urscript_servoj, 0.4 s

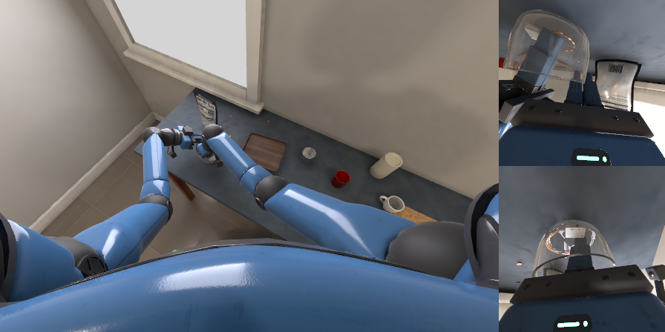R joints -36 36 49 6 -65 -1, 576 170 23, 21 27 -94, -60 80 9, 0. L joints 15 23 63 56 -79 -85, 635 176 68, 36 -74 -57, 89 45 -3, 9. Torso joints 668. Camera 94 -2 815, 46 -2 -89, -4 -100 0
servoj([-0.6287, 0.6237, 0.8530, 0.1017, -1.1416, -0.0228]) # right
rq_move(255) # right
servoj([0.2594, 0.4061, 1.0949, 0.9707, -1.3761, -1.4846]) # left
rq_move(232) # left
set_torso([0.668])

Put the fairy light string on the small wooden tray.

servoj([-0.6268, 0.5982, 1.0240, 0.0968, -1.2862, -0.0094]) # right
rq_move(254) # right
servoj([0.2594, 0.4075, 1.0921, 0.9705, -1.3759, -1.4851]) # left
rq_move(239) # left
